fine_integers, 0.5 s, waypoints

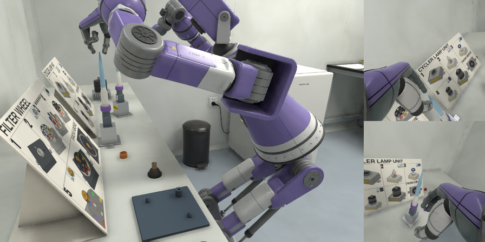R 387 -317 287, 19 26 -95, 82 -58 0, 44, tips 15 17 125, 24 76 125, 6 76 125, -10 40 66. L 530 -33 336, 0 -19 -98, -98 18 -3, 12, tips 16 -27 124, 15 -64 125, 7 -44 65, -10 -42 59. Base. Camera 335 872 423, -8 -93 -36, -100 9 0
38730,-31738,28671,-26315,-13589,-4388,4394,1478,1723,12452,2351,7641,12505,636,7593,12518,-1014,4029,6586,52999,-3287,33577,19289,-23109,2176,1164,1571,-2734,12386,1531,-6400,12543,660,-4395,6520,-1009,-4202,5860,0,0,0

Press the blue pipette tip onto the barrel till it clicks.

38721,-31731,28660,-26313,-13589,-4388,4430,1434,1676,12455,2350,7658,12507,633,7641,12511,-1019,4057,6569,48724,5453,38534,19285,-23121,2174,2821,1468,-1683,12415,1532,-7710,12544,659,-4354,7381,-1009,-4073,6491,-15,-12,1
